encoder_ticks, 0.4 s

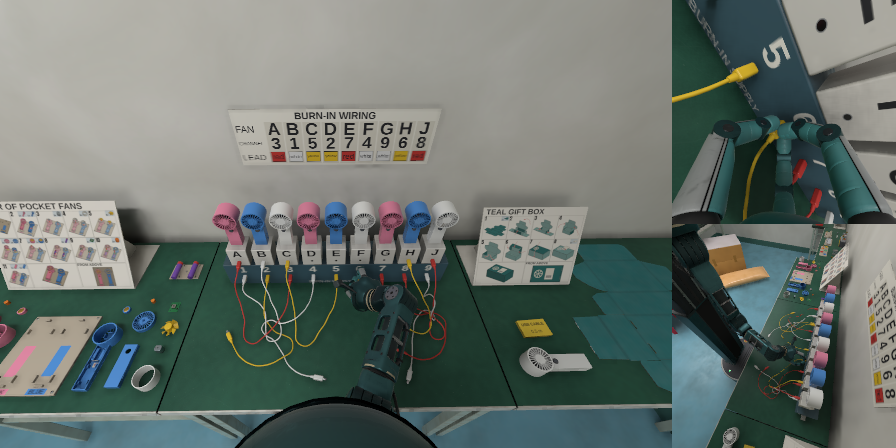R joints 23 16 77 46 -84 9, 607 -76 62, 85 9 -52, 36 -81 45, 4, tips 0 -15 150, 0 0 144, -13 8 151. Torso joints 720. Base. Head 0 46. Camera 110 0 816, 70 0 -72, 0 -100 0
2314,2227,2927,2566,1097,2155,4,0,-15,150,0,0,144,-13,8,151,720,0,0,2048,2049,2569

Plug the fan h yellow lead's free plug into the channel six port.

2314,2226,2927,2565,1095,2155,12,0,-19,149,5,3,145,-16,10,151,720,0,0,2048,2049,2569
